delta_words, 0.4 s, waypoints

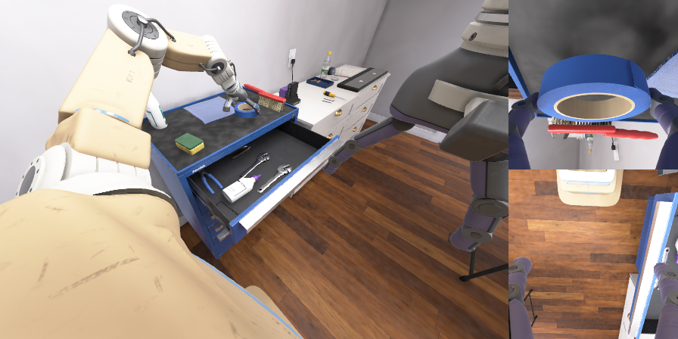R 162 169 125, 0 100 0, -70 0 72, 126, tips 0 -74 146, 0 74 147. L -37 348 734, 31 80 52, -87 1 50, 104, tips 0 61 147, 0 -60 147. Camera 550, 0 71 71, 100 0 0

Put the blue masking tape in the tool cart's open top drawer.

R right 0 L right 127 up 23 near 62 cw 19 close 14t500476501i500536499
